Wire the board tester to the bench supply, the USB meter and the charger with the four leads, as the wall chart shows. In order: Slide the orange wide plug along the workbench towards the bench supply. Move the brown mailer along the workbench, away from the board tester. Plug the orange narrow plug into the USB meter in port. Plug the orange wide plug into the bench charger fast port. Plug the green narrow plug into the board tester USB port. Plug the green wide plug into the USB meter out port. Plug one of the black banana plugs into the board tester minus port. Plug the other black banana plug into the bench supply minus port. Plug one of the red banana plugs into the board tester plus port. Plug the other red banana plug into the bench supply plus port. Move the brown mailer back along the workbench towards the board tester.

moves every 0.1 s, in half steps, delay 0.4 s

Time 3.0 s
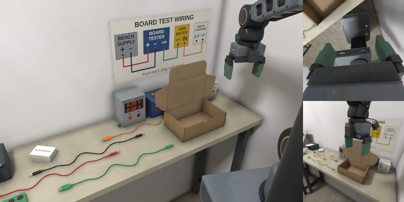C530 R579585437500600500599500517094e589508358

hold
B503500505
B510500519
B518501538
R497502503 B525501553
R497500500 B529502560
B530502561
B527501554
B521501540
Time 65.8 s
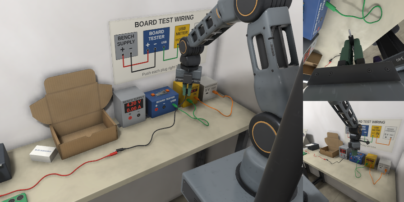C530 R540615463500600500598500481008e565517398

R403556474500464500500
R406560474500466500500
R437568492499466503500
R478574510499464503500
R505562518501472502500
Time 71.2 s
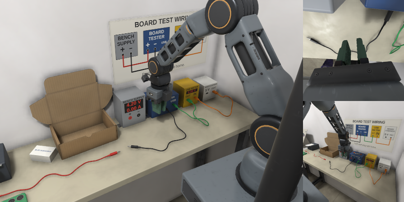C530 R507630450498600502566500575018e549524400

R477530462499476503500
R486532476499482503500
R490538478499482503500
R488542479501480502500
R490540485501480502500
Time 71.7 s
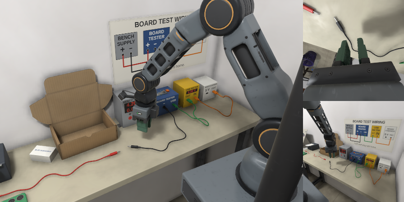C530 R494634426495600502534499594021e543522390

R496530493498484501500
R499514498498492501500
hold
hold
hold
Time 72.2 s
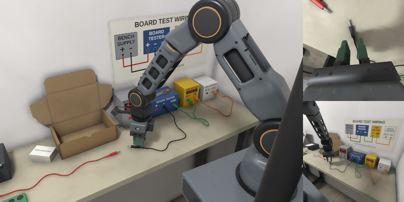C530 R490644420493600502516499599021e537527391

R504512502
R507524503500502500500
R505524504
R501520502500502500479
R500510500
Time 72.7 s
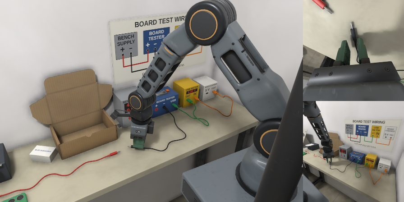C530 R490646420493600501513500599021e536528392

hold
hold
R500502500
R500502500
hold
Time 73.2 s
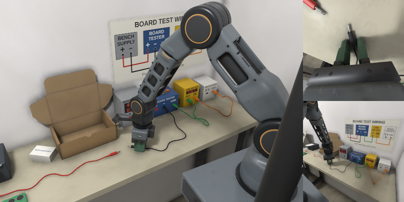C530 R491651420493600501514500599021e534531394

hold
R500500500
R500486507500508500500
R502472518500518500500
R506470534500534500500
R508476548500546500500
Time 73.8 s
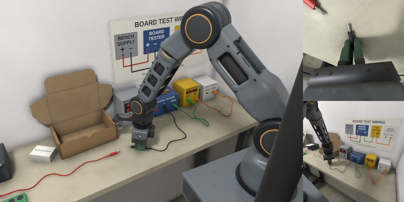C530 R491651420493600501514500599008e534531394

R508480548500546500500
R506482542500538500500
R504486531502528499500
R504490524502522499500
R506492527500526500500
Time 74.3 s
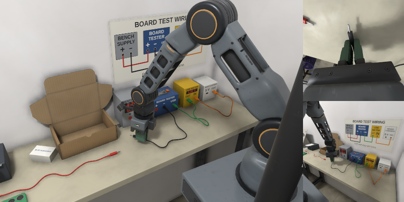C530 R492645428493600503541500591008e537529395

R507490536500534500500
R509492545500542500500
R508494548500544500500
R507498539500536500500
R504500524501524502500
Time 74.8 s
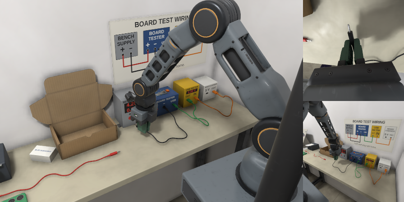C530 R494642437495600505565500576008e539528397

R501500512501512502500
R501500504
hold
hold
R497504507
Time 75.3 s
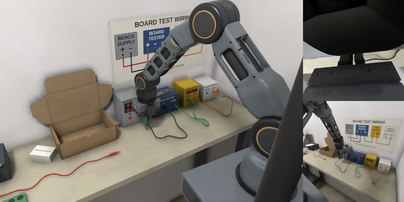C530 R496641447496600507586500551008e540530402

R493508514
R491506516
R493502512
R494500509508500504500
R496502508516500509500
R496502508523500513500
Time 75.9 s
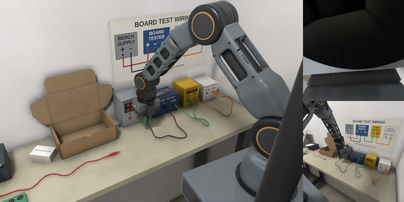C530 R495642448496600506586500551008e539532403

R493500512527502515500
R492494513518500512500
R488492515505500504500
R487494521
R487496523
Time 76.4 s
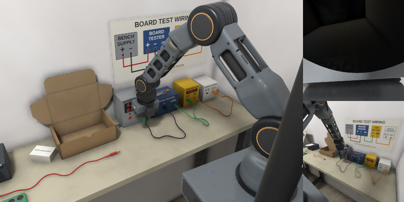C530 R494643451491598516586500551008e539532403

R486498522
hold
R492498513
hold
R493498512
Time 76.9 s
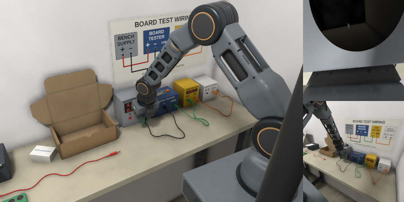C530 R493643452488597522586499551008e539532402

R498498504
R501498497
R502498496
hold
hold
R500500500
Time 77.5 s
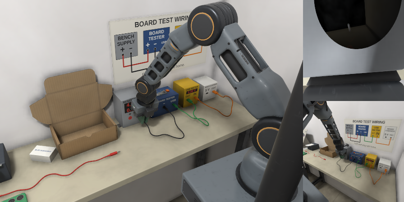C530 R492643453488597522586500551008e539532403

hold
hold
hold
R500500500
hold
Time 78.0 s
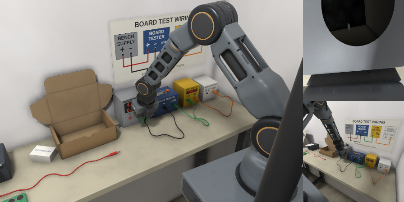C530 R492643453487596523586500550008e539531402

hold
hold
R500500500500500500510
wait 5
R501494497
R502470489499504498500
R498450475497514499500
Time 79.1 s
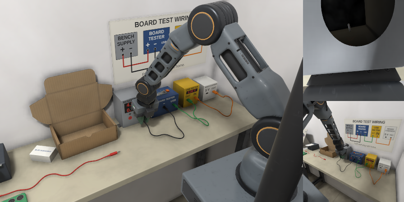C530 R492643453487596523586500550018e539532402

R479458459494534499500
R460478445491554497500
R450490433488566496500
R450496425489568498503
R449500421488568501500
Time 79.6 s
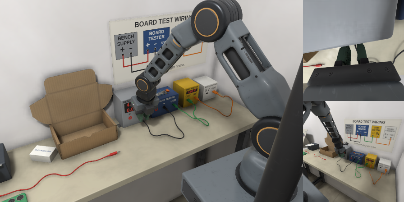C530 R492637450488597523589500546018e541528399

R448502419488568503500
R450506423488568503500
R452510429489566505500
R461518442491556504500
R470524455492546506500
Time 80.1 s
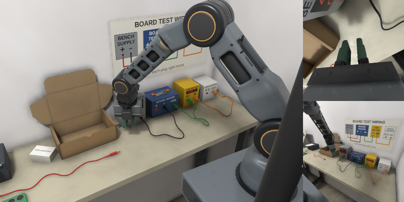C530 R479634432502599516599500489019e534529391

R481524472493534504500
R488520482496526505500
R488528482496530505500
R487534480496536505500
R490532485496534505500
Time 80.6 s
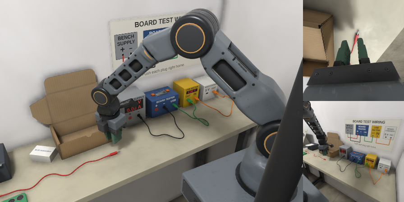C530 R468637414504600505578500437021e526534386

R496522493498528504500
R500512500
R500504500498504501500
hold
R502498499500500500500
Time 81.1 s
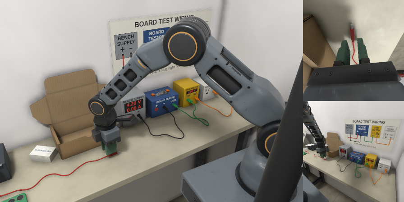C530 R464645409501600500555500417021e522538386

hold
R500500500
R499502503
R501512504500504500500
R499522506500506500500
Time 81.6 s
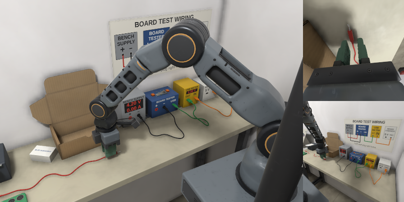C530 R464647409500600500550500413021e522539386

R499524503
R501520502
R501510502
hold
hold
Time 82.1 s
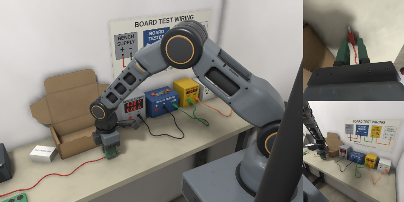C530 R464649410500600500548500412021e521541387

hold
R500500500500500500479
hold
hold
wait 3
R501496502
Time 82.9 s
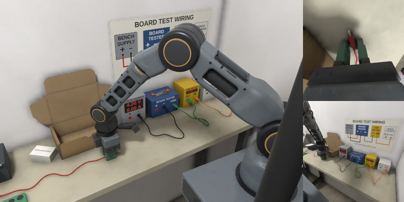C530 R464652410500600500547500412019e520542387

R504476507500492500500
R513452513500482500500
R530434526500466500500
R548430540500452500500
R575446551500444500500
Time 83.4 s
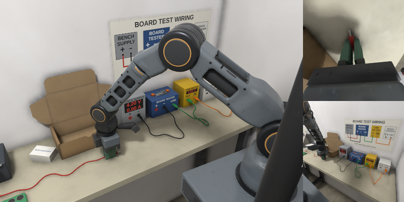C530 R464651410500600500548500412008e520542387

R596468556500440500500
R604486558502440499500
R610496559501440497500
R610498559501442497500
R604498560502444499500
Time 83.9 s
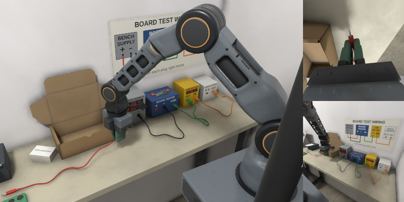C530 R475636418499600500576500435008e532530389

R583500562502444499500
R560502563501446497500
R528502556501458497500
R502502542500472500500
R487504538500476500500
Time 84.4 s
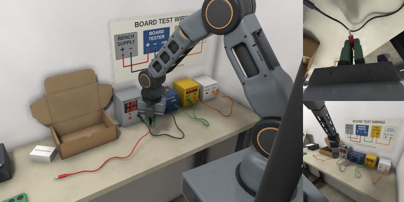C530 R505634434499600500599500485008e547522394

R486508541500474500500
R498520547500466500500
R510528551501460502500
R518528541503466501500
R519522528502478499500
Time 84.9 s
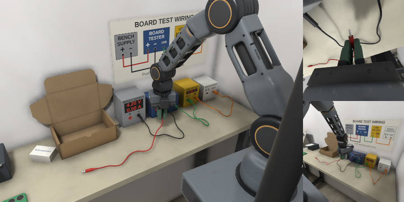C530 R511634448500600499598500522008e549525401

R512512514500488500500
hold
hold
hold
R496504508
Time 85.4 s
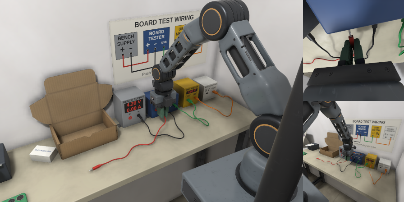C530 R513640459500600500588500548008e548531409

R491508516
R491506516
R493502512
R493500512
R492500513
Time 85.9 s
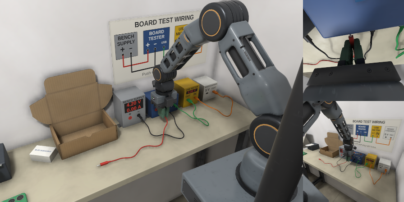C530 R514641460500600500586500551008e548532410

R490500514
R490500517503500501500
R490500517
R489500519
R488500518
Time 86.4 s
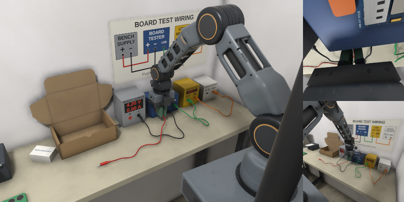C530 R512642464500600499586500551008e546535412

hold
hold
R498500504
R501500497
R502500496
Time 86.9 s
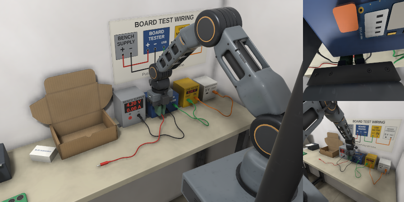C530 R511642466501600499586500551008e546537414

hold
hold
R500500500
hold
hold
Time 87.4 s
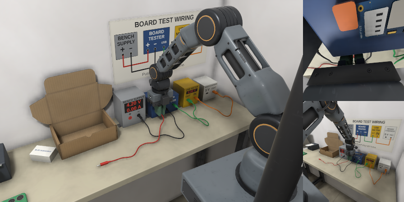C530 R511642466500600500586500551008e546536413

hold
R499500498500500500510
hold
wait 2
R502488499
R504464492
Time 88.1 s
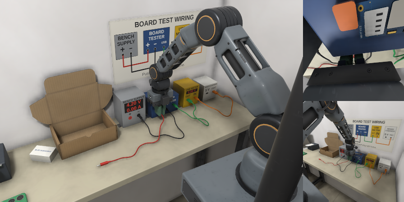C530 R511642466500600500586500551008e546536413

R502446484500496500500
R493450478500488500500
R483466478500484500500
R480482477500484500500
R477492472500480500500
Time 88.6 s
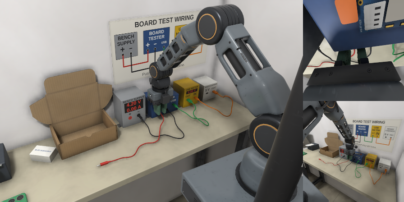C530 R511639465500600500586500551018e547534411

R465496459500472500500
R451496439501462502500
R441498419502454503500
R436500408501448502503
R432498406501446502500
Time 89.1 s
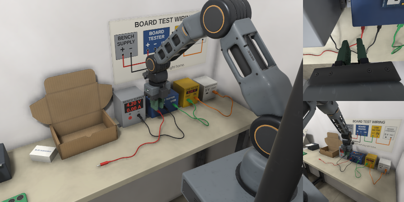C530 R507631458500600501578500563018e547528405

R430500403499446503500
R431500402499446503500
R432502403499446503500
R433504405499446503500
R440512415499448503500
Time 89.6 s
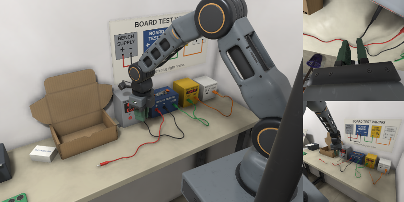C530 R490630437498600502543499590021e541525395

R452526433498456504500
R468532456498466504500
R480530475499476503500
R488528482500480500500
R487536480498476501500
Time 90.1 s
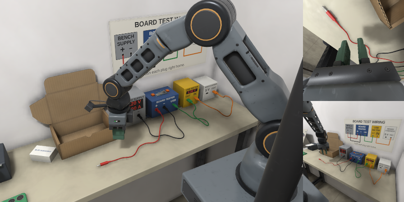C530 R472631411495600500493499600021e533527384

R485542481499472503500
R491538487499474503500
R498528494498480501500
hold
hold
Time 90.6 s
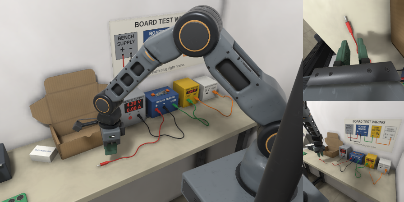C530 R466639403494600498470500595021e526532382

hold
R500500500
R501504502
R503514505
R504524507500502500500
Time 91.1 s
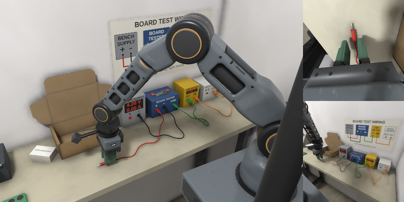C530 R465646401493600496454500589021e523535383

R503524505
R503518501500500500479
hold
hold
hold
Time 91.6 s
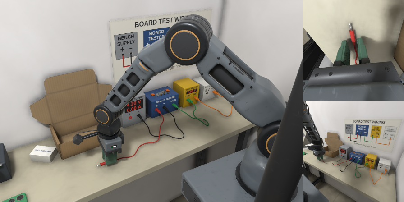C530 R465649402493600496455500589021e522537384

hold
hold
hold
hold
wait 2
R501494502500504500500
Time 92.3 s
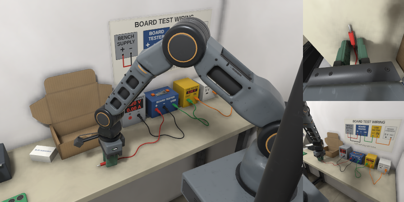C530 R466651402493600496455500589020e522538384

R502474506500510500500
R506452513501522502500
R512438521500538500500
R516432530500552500500
R521436541500558500500
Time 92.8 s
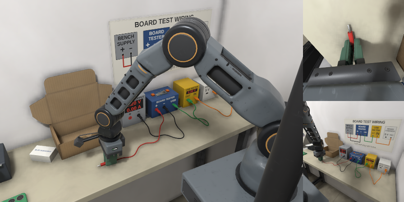C530 R466651402494600496456500590008e522538384

R527448551500562500500
R534466564499564498500
R539482572499564498500
R541494579500562500500
R543504577502562499500
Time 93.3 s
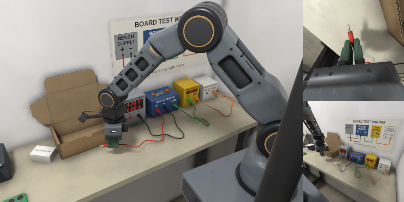C530 R469635409492600500493500600008e531528384

R539516572502562499500
R534528564500560500500
R527538551500554500500
R520540537502544499500
R514532524502532499500
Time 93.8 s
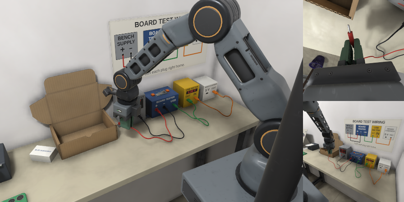C530 R480631428494600504551500586008e537526391

R508520516501520502500
R504508507501508502500
hold
hold
hold
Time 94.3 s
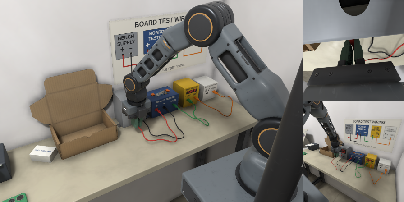C530 R487640441497600506584499554008e536531399

R494504509
R490508517
R490508517
R493502512
R496500508506500506500
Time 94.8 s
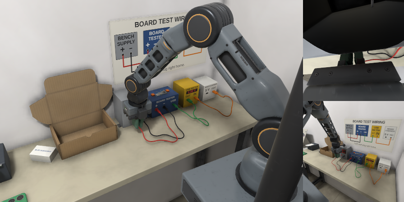C530 R487641442496600507586500551008e536532399

R496502508516500509500
R496502508523500513500
R493500512527500515500
R490496514518500512500
R488492515503500505500
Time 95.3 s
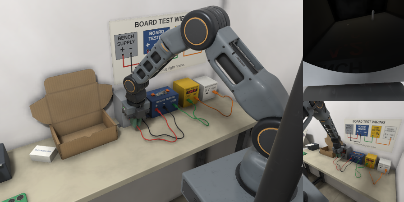C530 R485642445494599510586500551008e535534401

R486494519
R486496522
R487498521
hold
hold
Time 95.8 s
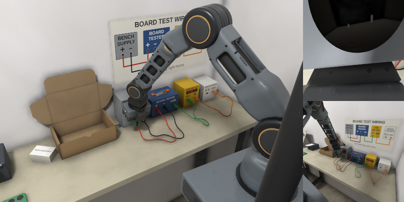C530 R485643447487597522586500551008e535533399

R496498505
R501498497
R502498496
hold
hold
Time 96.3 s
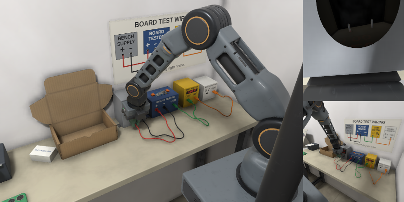C530 R484643448487597522586500551008e535534400

R500500500
hold
hold
hold
R501500497500500500510
hold
